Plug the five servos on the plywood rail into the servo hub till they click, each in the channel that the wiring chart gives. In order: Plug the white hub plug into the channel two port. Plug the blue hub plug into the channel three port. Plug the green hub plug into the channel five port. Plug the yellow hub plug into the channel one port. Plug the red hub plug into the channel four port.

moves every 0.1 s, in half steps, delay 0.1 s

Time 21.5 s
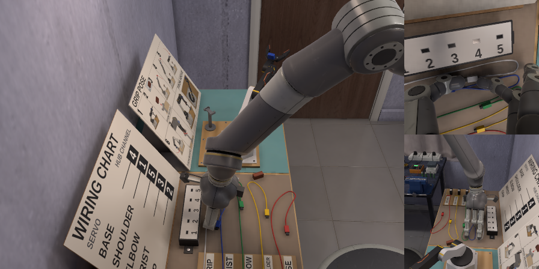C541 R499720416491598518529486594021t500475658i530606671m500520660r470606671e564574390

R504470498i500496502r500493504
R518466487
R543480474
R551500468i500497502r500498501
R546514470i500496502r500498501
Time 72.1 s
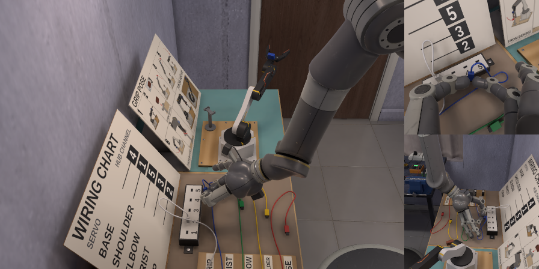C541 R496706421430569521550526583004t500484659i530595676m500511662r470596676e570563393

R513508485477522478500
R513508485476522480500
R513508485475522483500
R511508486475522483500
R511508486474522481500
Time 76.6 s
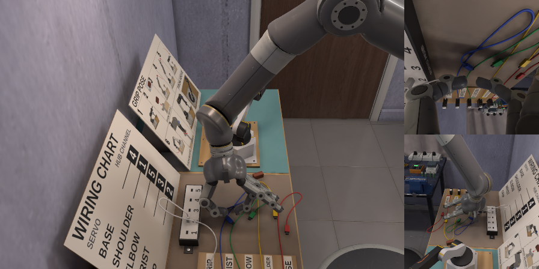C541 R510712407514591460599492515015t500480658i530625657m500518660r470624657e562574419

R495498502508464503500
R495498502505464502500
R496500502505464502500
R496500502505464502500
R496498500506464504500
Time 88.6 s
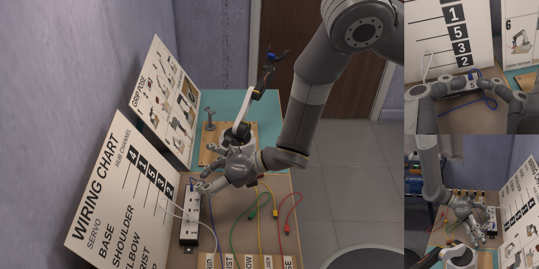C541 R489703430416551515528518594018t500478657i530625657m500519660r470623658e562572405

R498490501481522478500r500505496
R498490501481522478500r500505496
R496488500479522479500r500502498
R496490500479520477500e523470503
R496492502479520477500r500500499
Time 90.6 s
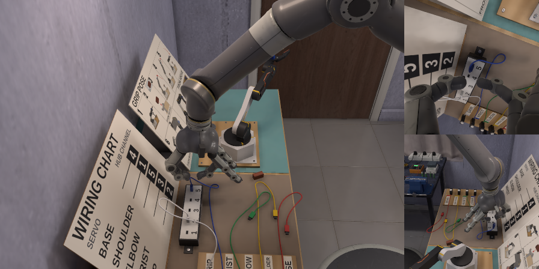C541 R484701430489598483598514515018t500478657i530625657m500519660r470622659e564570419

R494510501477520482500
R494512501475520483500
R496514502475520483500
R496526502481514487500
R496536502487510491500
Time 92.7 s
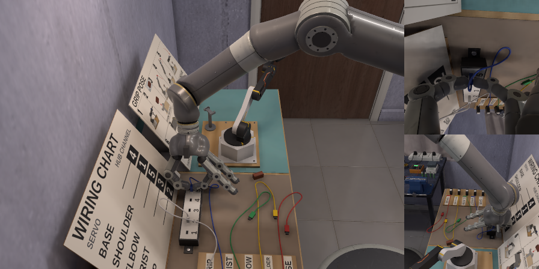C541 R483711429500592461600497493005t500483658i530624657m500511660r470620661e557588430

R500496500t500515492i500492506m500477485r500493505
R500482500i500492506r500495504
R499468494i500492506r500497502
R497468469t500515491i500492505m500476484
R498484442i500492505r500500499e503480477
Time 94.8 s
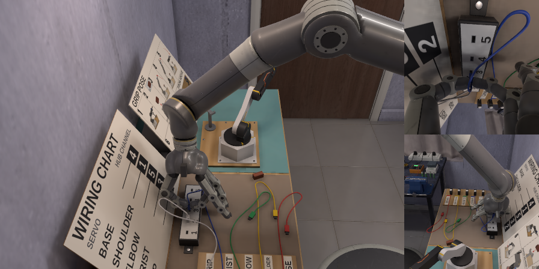C541 R482710411500592461600497494001t500486657i530595676m500510660r470603673e557585421

hold
hold
R500508500
R500514500
R500516500
R500518500
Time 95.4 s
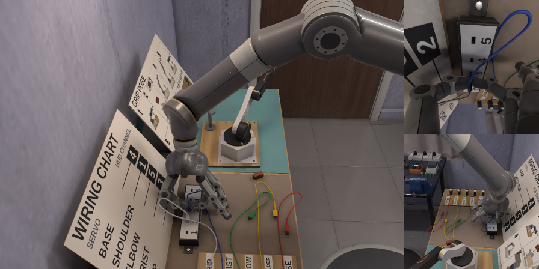C541 R482711411500592461600498494001t500486657i530595676m500510659r470603673e557585421

R500518500
R500516500
hold
hold
R500506500
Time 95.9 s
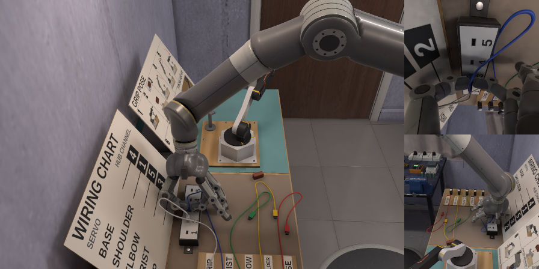C541 R482712411500592461600498494002t500486656i530595676m500511659r470603673e556586421

R500498500
R500496500
hold
hold
Rt500513493i500502499m500478486r500503498
Rt500506496i500513493m500489493r500508494
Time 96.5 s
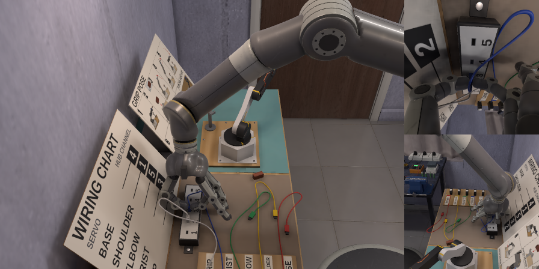C541 R482712411500592461600497494001t500486657i530595676m500510660r470603673e556586421

Rt500498500i500522487m500502499r500515489
Rt500495501i500521487m500507501r500516488
Rt500494501i500515489m500508500r500513490
Rt500495501i500510492m500507500
Rt500498500i500507494m500503500r500508494
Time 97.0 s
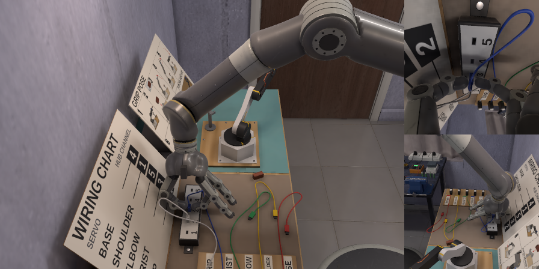C541 R481711411500592461600498494014t500480658i530620660m500518660r470612667e556585421

Rm500500501
R503488501m500499500r500506496
R503464501r500505496
R516444502r500506494
R540436502499502498500
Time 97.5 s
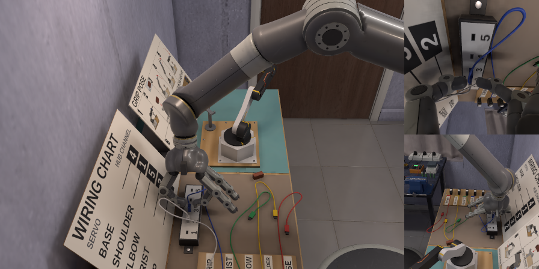C541 R482706411500592461600498494015t500480657i530624657m500518660r470620661e558583421

R566446501498504496500
R587468502496506495500
R598486504496508495500
R603494504495508494500
R601508505495508494500
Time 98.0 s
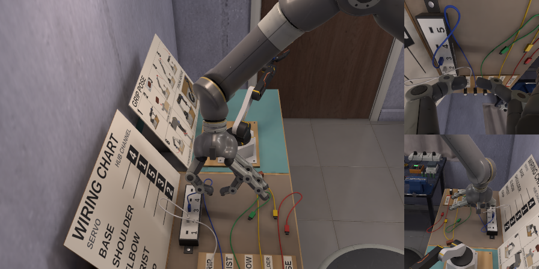C541 R506696412499591458599495487015t500480658i530624657m500518660r470624657e571560422

R594532504495508494500
R576550503495508494500e503502527
R551560501498506495500e489520529
R531556501498504496500e483528521
R518544501
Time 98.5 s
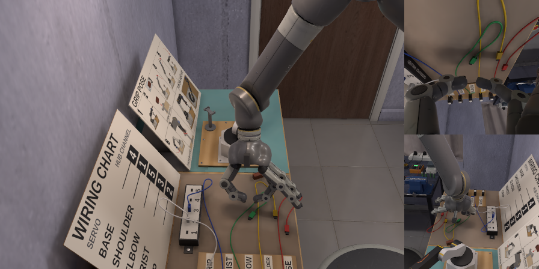C541 R524709412500589455598490481015t500480658i530624657m500518660r470624657e571561428

R511526500
R504510500
hold
hold
hold
R501506502500514500500
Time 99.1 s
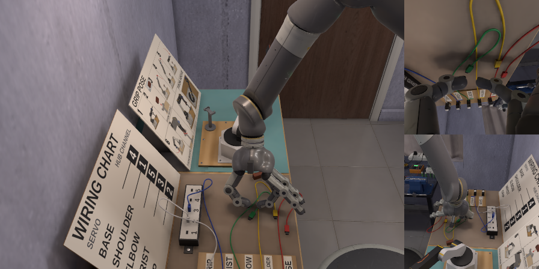C541 R526712412500589455598490481015t500480658i530624657m500518660r470624657e570563429

R501514502500526500500
R503516501500530500500
R502512499500532500500
R502510499500532500500
R500512500500530500500
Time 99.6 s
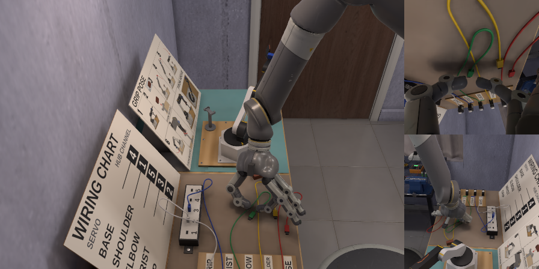C541 R525716412488589457588490454015t500480658i530624657m500518660r470624657e571563432

R501516502500526500500
R503520501500520500500
R502520499501512502500
R500516500
hold
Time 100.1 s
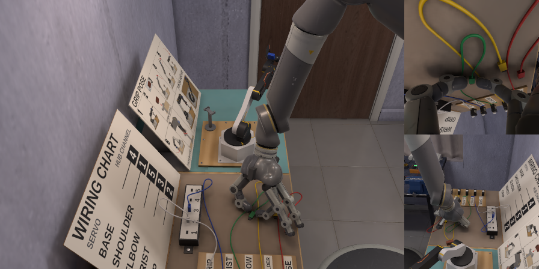C541 R525720412481589459580490441014t500481657i530624657m500518660r470624657e571565435

R503508501t500499502
Rt500503502m500495500
hold
Rm500495500
Rt500497501m500495500
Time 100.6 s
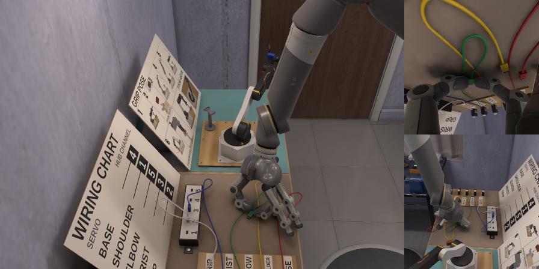C541 R525720413480589460580491441008t500483657i530624657m500514660r470624657e571565435

Rt500498501m500499500
Rt500502500i500498502m500495497r500499502
R505502498i500497503r500498502
R505496498i500496504r500496504
R507486497i500495504r500494505
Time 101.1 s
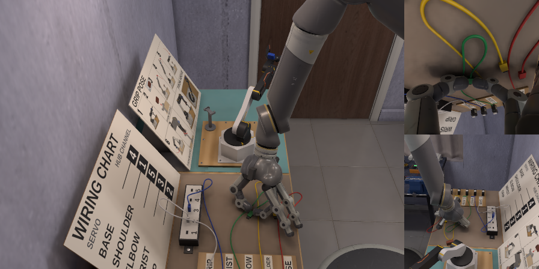C541 R525720412481589460580491441005t500483657i530622659m500511659r470623659e571564435

R504478498t500503499i500494504m500495498r500494505
R500472500t500504499i500494504m500494498r500495504
R500468500t500505498i500494504m500493497r500493505
R500474500i500495504m500492496r500493505
R500488500t500506497i500495504m500491496r500492505
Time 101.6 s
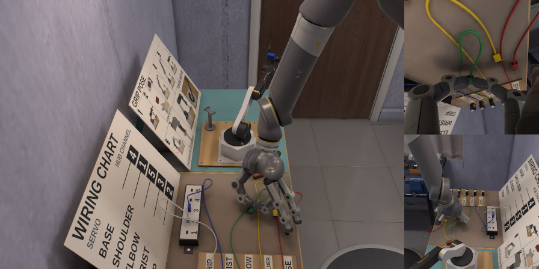C541 R526713412481589459580491441005t500483658i530614665m500511660r470615665e574560433

Rt500507497i500494504m500490495r500492505
Rt500507496i500492505r500492505
Rt500508496i500492505m500488494r500492505
R496494502505494502500i500492505m500488493r500492504
R485484507515484509500i500492504r500494503
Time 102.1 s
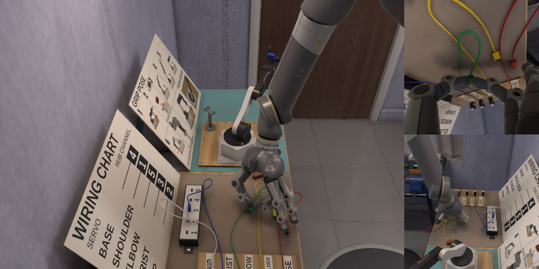C541 R525712412481590460581492442004t500483658i530603672m500511660r470602673e575558431

R480478509523478512500i500493503r500495502
R482480508525476513500t500509495i500495502m500486492r500496502
R482480508525476513500t500510494m500485491
R482482508525476513500t500511494m500484490r500499501
R484484507524476513500t500512493i500501500m500483489r500501499
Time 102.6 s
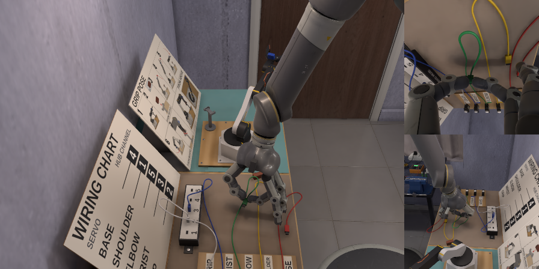C541 R521707415478594475591511461004t500483658i530596675m500511660r470596676e578553424

R484484507524476513500i500503499m500482489r500503499
R484484507525476513500i500504498m500481488r500504498
R485486507525476513500t500513492r500504498
R485488505524478513500i500502499m500480487
R484488507524478513500t500514492m500479487
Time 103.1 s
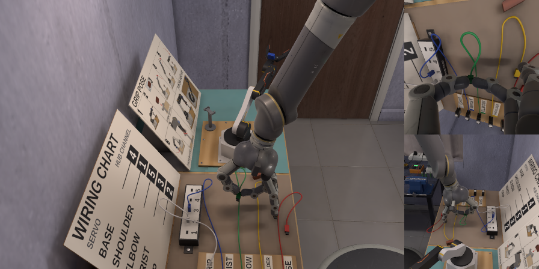C541 R515702417469595492595530490004t500484659i530600674m500511660r470600674e581549419

R486488508525476513500
R485488507526476514500t500515491i500499501m500478486r500499501
R485488507524476515500t500515490i500498501m500477484r500498501
R484488509524476513500
R484490507524478513500e499500498
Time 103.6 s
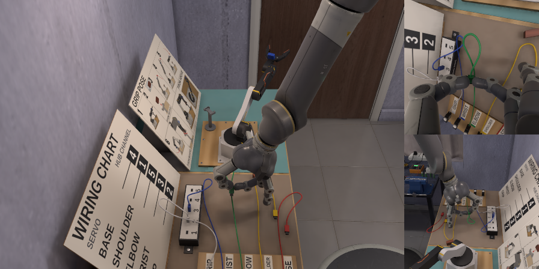C541 R511699420457590506589541521004t500484659i530599674m500511661r470599674e583548423

R483492506524478513500t500516489i500498501m500475483r500498501
R483492506524476513500
R484492509524476513500t500517489i500497501m500475482r500497501
R486492508524476513500
R484494507524476513500
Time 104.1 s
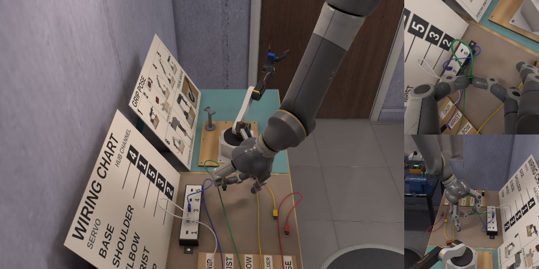C541 R506697422444582514575543550004t500484659i530596676m500511661r470596676e582549423

R482494508524476515500
R482494508524478515500
R484494507524478513500
R484496507524476513500i500499501r500499501
R482496508524476513500
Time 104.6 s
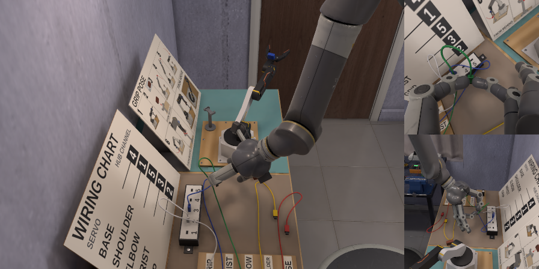C541 R501695424432571518558538572004t500484659i530595676m500511661r470595676e579552423

R481496511524476513500
R480496509524476515500
R480498509524476515500
R478500510524476513500
R477500513524476513500
